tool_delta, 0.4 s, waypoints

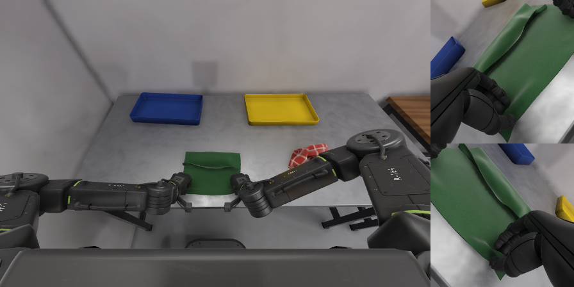R 77 608 216, -1 100 0, -22 0 98, 12, tips 12 27 104, 18 52 105, 4 51 105, -11 52 102, -23 52 91. L -112 607 218, 1 100 0, -28 0 -96, 14, tips 12 -25 104, 18 -53 105, 3 -52 105, -11 -48 103, -23 -52 91. Base. Head 0 54. Camera 1480, 0 81 58, 100 0 0

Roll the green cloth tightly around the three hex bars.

R499499502500500500488t500506500i500492500m500492500r500494500l500491500 L499500502500500500486t500494500i500508500m500508500r500510499l500508500 B500500500
